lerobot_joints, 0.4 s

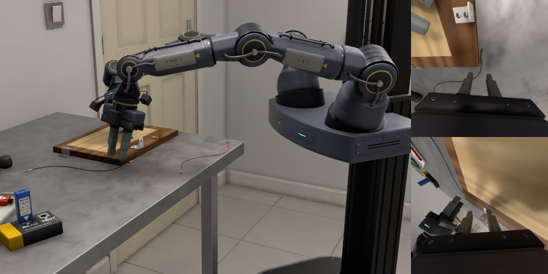R joints 30 79 60 50 -27 65 -143, 666 -109 907, 9 80 -59, -57 -45 -69, 31. L joints -19 83 -8 24 -20 68 54, 722 18 894, 24 6 -97, -51 86 -7, 31. Torso joints 540. Camera 1016 1336 1372, -36 -88 -31, -92 38 -1
{"right_j1.pos": 29.9, "right_j2.pos": 79.4, "right_j3.pos": 60.1, "right_j4.pos": 49.7, "right_j5.pos": -27.5, "right_j6.pos": 65.3, "right_j7.pos": -142.7, "right_grip.pos": 29, "left_j1.pos": -19.2, "left_j2.pos": 82.7, "left_j3.pos": -7.7, "left_j4.pos": 24.3, "left_j5.pos": -20.3, "left_j6.pos": 67.8, "left_j7.pos": 54.1, "left_grip.pos": 28, "t1.pos": 539.8}

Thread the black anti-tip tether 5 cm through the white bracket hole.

{"right_j1.pos": 29.0, "right_j2.pos": 80.4, "right_j3.pos": 60.4, "right_j4.pos": 47.3, "right_j5.pos": -27.3, "right_j6.pos": 66.9, "right_j7.pos": -144.3, "right_grip.pos": 29, "left_j1.pos": -19.0, "left_j2.pos": 83.3, "left_j3.pos": -7.7, "left_j4.pos": 23.3, "left_j5.pos": -20.3, "left_j6.pos": 67.9, "left_j7.pos": 53.9, "left_grip.pos": 28, "t1.pos": 539.8}
